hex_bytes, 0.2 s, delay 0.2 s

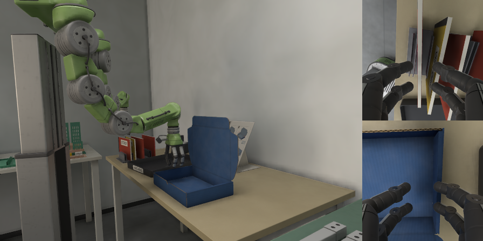R -43 294 1158, 0 100 0, -47 0 88, 34, tips 18 -25 147, 18 25 146, -18 25 147, -18 -25 147. L -406 198 1689, 0 100 0, 81 0 58, 29, tips 18 22 147, 18 -22 147, -18 -22 147, -18 22 147. Base. Camera 388, 0 7 100, 100 4 0

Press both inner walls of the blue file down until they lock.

7F382781B7BD80A809CDA80083B8008007BF8028007C7802800849802800800800800800800C60800800800800800800800800800800800800800800800
